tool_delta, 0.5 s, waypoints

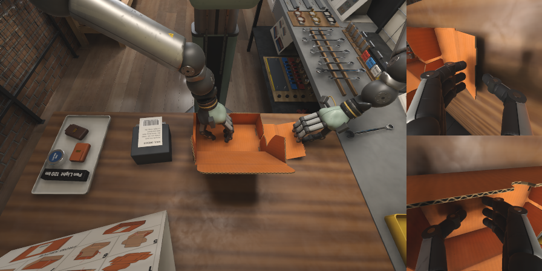R 67 585 354, 30 94 -18, 95 -29 7, 28, tips 0 -23 144, 23 23 147, 0 23 147, -23 23 147. L 363 573 346, -56 82 -11, 83 56 -8, 30, tips 0 24 145, 23 -23 146, 0 -23 146, -23 -23 146. Base. Camera 612, 1 86 52, 100 -2 0

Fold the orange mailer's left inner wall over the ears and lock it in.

R502497511499501500514t500487504i500500500m500500500r500500500 L502489516509500500499t500500500i500499500m500500500r500500500 B500500500
